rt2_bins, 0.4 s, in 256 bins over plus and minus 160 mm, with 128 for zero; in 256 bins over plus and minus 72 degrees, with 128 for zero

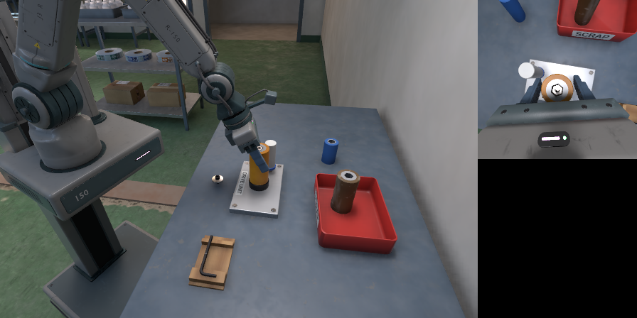R 519 227 102, 35 25 -90, 58 -81 0, 64. Camera 792 -283 523, -45 67 -59, 84 54 -3

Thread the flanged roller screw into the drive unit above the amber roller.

0 120 122 148 128 128 128 107
